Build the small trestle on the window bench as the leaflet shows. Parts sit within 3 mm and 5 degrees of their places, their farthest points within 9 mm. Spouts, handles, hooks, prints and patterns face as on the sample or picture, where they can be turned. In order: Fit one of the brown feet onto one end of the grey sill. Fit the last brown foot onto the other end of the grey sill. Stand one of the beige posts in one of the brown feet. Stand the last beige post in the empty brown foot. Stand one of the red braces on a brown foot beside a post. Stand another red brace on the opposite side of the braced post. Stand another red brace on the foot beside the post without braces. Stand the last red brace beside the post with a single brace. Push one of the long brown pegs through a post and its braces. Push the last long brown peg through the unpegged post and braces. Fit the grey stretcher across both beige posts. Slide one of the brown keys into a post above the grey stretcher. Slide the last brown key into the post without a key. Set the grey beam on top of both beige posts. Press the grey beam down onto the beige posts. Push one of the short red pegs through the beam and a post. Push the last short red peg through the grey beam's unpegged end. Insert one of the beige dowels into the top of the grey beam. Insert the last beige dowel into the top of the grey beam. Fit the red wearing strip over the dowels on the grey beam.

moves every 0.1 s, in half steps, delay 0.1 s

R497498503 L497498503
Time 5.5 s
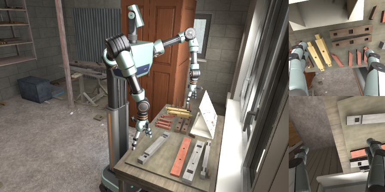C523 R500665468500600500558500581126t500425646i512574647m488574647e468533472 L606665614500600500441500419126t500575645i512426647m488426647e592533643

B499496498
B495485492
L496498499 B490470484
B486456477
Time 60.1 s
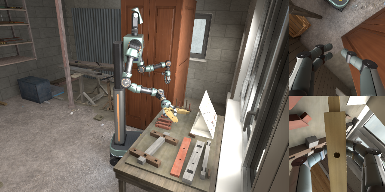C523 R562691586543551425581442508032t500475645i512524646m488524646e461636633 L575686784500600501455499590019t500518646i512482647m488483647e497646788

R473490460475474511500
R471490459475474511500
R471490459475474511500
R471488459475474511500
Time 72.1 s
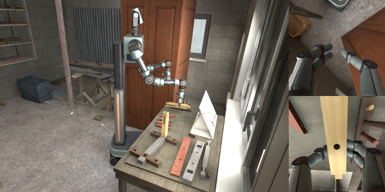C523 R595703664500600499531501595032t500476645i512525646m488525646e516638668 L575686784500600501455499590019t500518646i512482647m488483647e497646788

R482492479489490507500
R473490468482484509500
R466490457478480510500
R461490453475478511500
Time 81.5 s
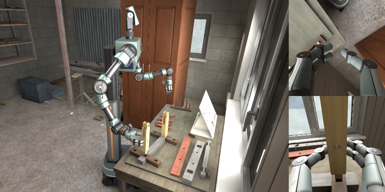C523 R505688498582500442442500418032t500476645i512525646m488525646e425618552 L569686706500600501458499591019t500518646i512482647m488483647e492646713

hold
hold
R499506502
R499514502500502500500
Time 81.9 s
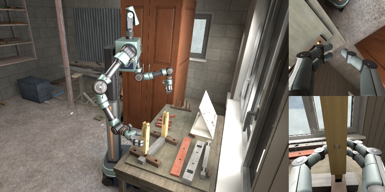C523 R505688498582500442442500418032t500476645i512525646m488525646e425618552 L569686706500600501458499591019t500518646i512482647m488483647e492646713

R499514504
R499510504
R499508502
R498510501
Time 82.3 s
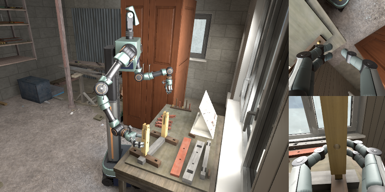C523 R505692498581500441441500419032t500476645i512525646m488525646e427621554 L569686706500600501458499591019t500518646i512482647m488483647e492646713

R499514502
R499518502
R498524501
R498528501
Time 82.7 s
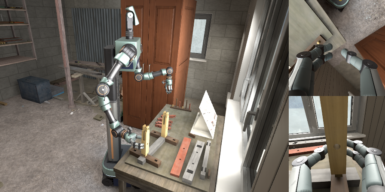C523 R505695498581500442442500419032t500476645i512525646m488525646e430625556 L569686706500600501458499591019t500518646i512482647m488483647e492646713

R498528501
R498526499
R498524499
R498524501
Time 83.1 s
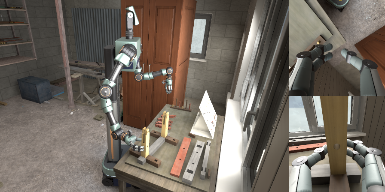C523 R505699498581498442442500419032t500476644i512525646m488525646e435629558 L569686707500600501458500591019t500518646i512482647m488483647e492646713

R496524501t500530486i500476491m500475491
hold
R496522501
hold
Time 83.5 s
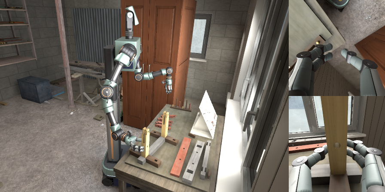C523 R505700498581498442442499419032t500476644i512525646m488525646e436630559 L569686707501600501458500591019t500518646i512482647m488483647e492646713

R496520501t500523491i500481494m500481494
R498510501501500502500t500508498i500493499m500493499
R498498501500500500500t500499500i500501500m500501500
R498496501t500498500i500502500m500502500
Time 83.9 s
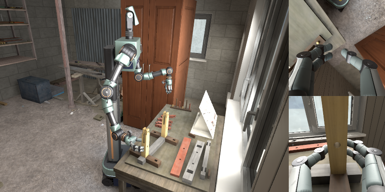C523 R505700498581498442441499419035t500475645i512527647m488526647e435630559 L569686707500600501458500591019t500518646i512482647m488483647e492646713

Rt500497500i500502500m500502500
Rt500496500i500503500m500503500
R497496503t500491501i500507500m500508500
R486496511m500507500
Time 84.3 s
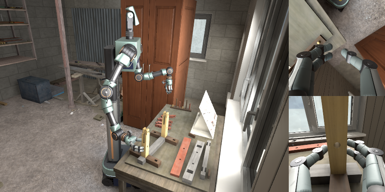C523 R505699498581498442442499419044t500469645i512530647m488530647e435629559 L569685706500600501458499591019t500518646i512482647m488483647e492646713

R473498519
R461500526
R457498531
R454494536502496501500i500501500
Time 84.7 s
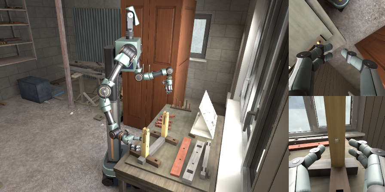C523 R498699503581498442442499419053t500464646i512534647m488535647e430628561 L569685706500600501458499591019t500518646i512482647m488483647e492646713

R451490538503494503500
R459488532505494504500
R470492523
R484496512502498501500
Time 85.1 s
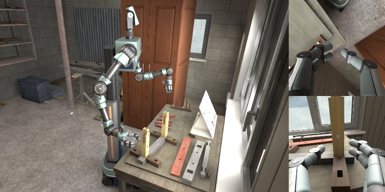C523 R489698510583501444444501417054t500464646i512535647m488535647e422623563 L569685706500600501458499591019t500518646i512482647m488483647e492646713

R494498505
hold
hold
hold
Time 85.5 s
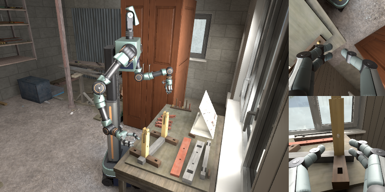C523 R489698510583502445445501417054t500464646i512535647m488535647e422622563 L569686706500600501458499591019t500518646i512482647m488483647e492646713

hold
B500497497
B500488490
B500474479
B500461469
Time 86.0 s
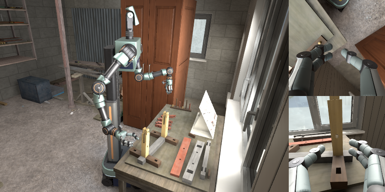C523 R486697507582501443443500418054t500464646i512535647m488535647e419622559 L570686702500600500460500592019t500518646i512482647m488483647e493646707

B499450460
B498444453
R497502495 B498440450
B498437447
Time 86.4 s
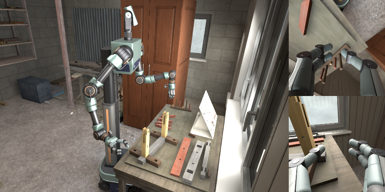C523 R464698482574502433433501426054t500464646i512535647m488535647e403622542 L572686664500600501472499596019t500518646i512482647m488483647e497646678

B498438449
B498445453
B498451459
B499462468
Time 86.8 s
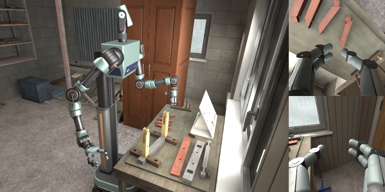C523 R435698457564502423423501436054t500464646i512535647m488535647e384622527 L568685622501600501486499599019t500518646i512482647m488483647e496646649

B500473478
B500488489
hold
hold
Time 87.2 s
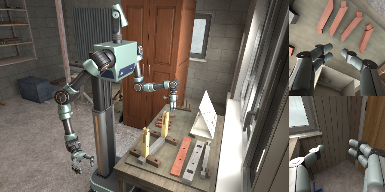C523 R422698449559502420420501441054t500464646i512535647m488535647e378622523 L565685606501600501492499600019t500518646i512482647m488483647e495646640

hold
hold
hold
hold
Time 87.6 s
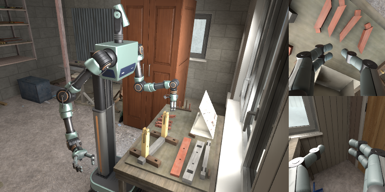C523 R423698451559502420420501441054t500464646i512535647m488535647e378622523 L566686608501600500492500600019t500518646i512482647m488483647e495646640

hold
hold
hold
L503508518500502500500t500501500i500499500m500499500
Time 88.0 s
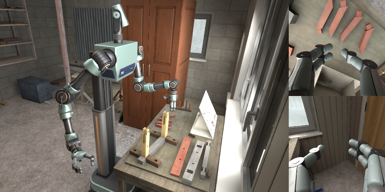C523 R423698450559502420420501441054t500464646i512535647m488535647e378622523 L565686607501600501492499600019t500518646i512482647m488483647e495646640

L504518534500504500500t500509500i500491500m500490500
L507530554498506500500t500513500i500488500m500487500
L512538569498506500500
L513544579500508500500i500494500
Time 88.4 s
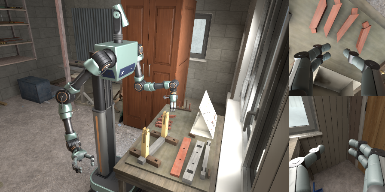C523 R423698450559502420420501441054t500464646i512535647m488535647e378622523 L566689614501600501494500600033t500526646i512476647m488476647e496646648

L513544581500508500500
L513542575498508500500
L512538569498508500500
L509530556500506500500
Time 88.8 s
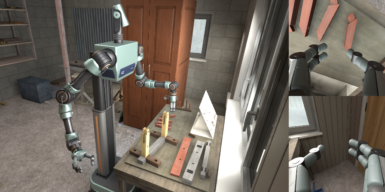C523 R423698451559502420420501441054t500464646i512535647m488535647e378622523 L570700633500600500501500600044t500532646i512470647m488470647e499641670

L506520538500504500500
L501512520
hold
hold
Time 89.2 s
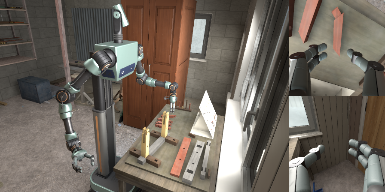C523 R423698451559502420420501441054t500464646i512535647m488535647e378622523 L571704640500600500504500600045t500532646i512470647m488470647e499639674

L500498500
L500502500
L500514500
L502530498
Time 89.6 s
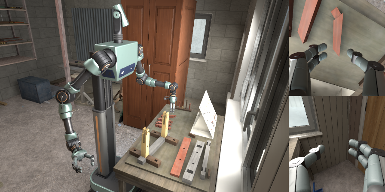C523 R423698451559502420420501441054t500464646i512535647m488535647e378622523 L571705639500600500504500600045t500532646i512470647m488470647e499640673

L502538500
L500538500502502500500
L500534500
L500530500t500495500i500505500m500505500
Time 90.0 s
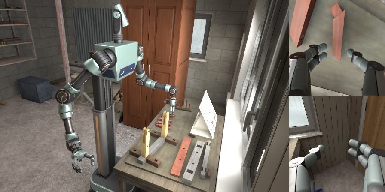C523 R423698451559502420420501441054t500464646i512535647m488535647e378622523 L571714639500600501504499600045t500532646i512470647m488470647e499641669

L500526500t500494500m500506500
L500522500t500494500i500505500m500506500
L500514500t500494500i500505500m500506500
Lt500494500i500505500m500506500
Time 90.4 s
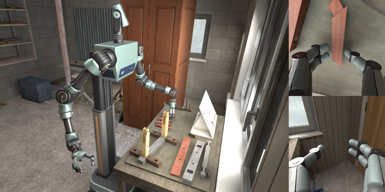C523 R423698451559502420420501441054t500464646i512535647m488535647e378622523 L571719639500600501504499600032t500525646i512476647m488477647e499642667

Lt500494500i500505500m500506500
Lt500494500i500505500m500506500
Lt500494500i500505500m500506500
Lt500499500i500505500m500501500
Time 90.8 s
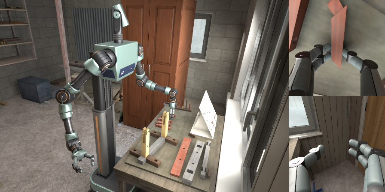C523 R423698451559502420420501441054t500464646i512535647m488535647e378622523 L571719639500600501504499600021t500519647i512481647m488482648e499642667

Lt500493497i500505498m500507497
Lt500481491i500513494m500516493
Lt500470484i500521490m500523489
Lt500468483i500523490m500525489
Lt500469483m500525489
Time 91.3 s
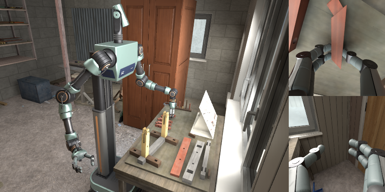C523 R423698451559502420420501441054t500464646i512535647m488535647e378622523 L571719639500600501504499600018t500518645i512482646m488483647e499642667

L500498500
Li500523490
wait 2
L500480500
L500462500
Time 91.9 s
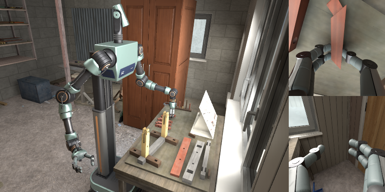C523 R423698451559502420420501441054t500464646i512535647m488535647e378622523 L571718639500600501504499600018t500517645i512482646m488483647e499642667

L500450502
L500446502
L500450500
L500458502
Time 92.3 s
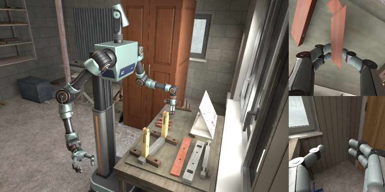C523 R423698451559502420420501441054t500464646i512535647m488535647e378622523 L571708639500600500504499600018t500517645i512482646m488483647e499640672

L498476500
hold
hold
hold
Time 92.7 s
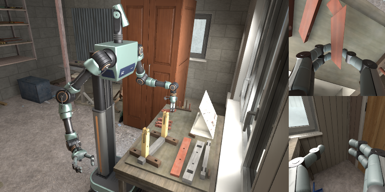C523 R423698451559502420420501441054t500464646i512535647m488535647e378622523 L571704639500600501504499600018t500517645i512482646m488483647e500640673

R514484497500502496500t500505500i500495500m500495500 L503496490498492500500
R532464492499504490500 L507494476496482502500
R549446485499506482500t500505500i500495500m500495500 L510492461492474504500
R561434478500510474500t500501500i500499500m500499500 L513490449490468507500
